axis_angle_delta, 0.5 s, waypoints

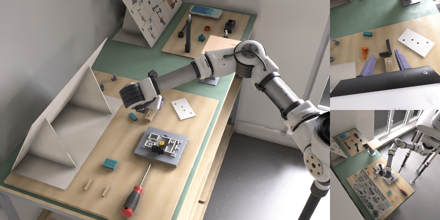R 702 -385 908, -24 -66 -72, -94 35 -1, 54. Base. Camera 678 620 1841, -2 -72 -70, -100 3 0

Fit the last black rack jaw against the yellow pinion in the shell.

position: -0.7 -1.8 -2.0; rotation: -0.01 -0.14 0.99 0.3
